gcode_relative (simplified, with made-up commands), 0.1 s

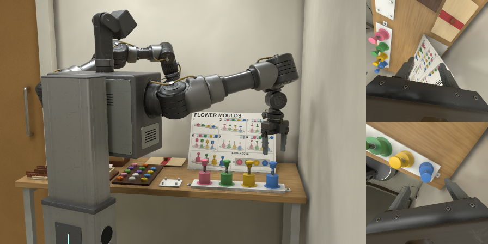R 526 -485 170, 2 0 -100, 83 -56 1, 87. L 657 3 301, 11 -22 -97, 88 47 0, 63. Base. Camera -1122 -854 574, 89 42 -17, 43 -90 -1

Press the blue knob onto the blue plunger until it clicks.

T1 G91 G1 X-7.3 Y-17.3 Z9.4 A-0.2 B0.1 C0.0 S109.7
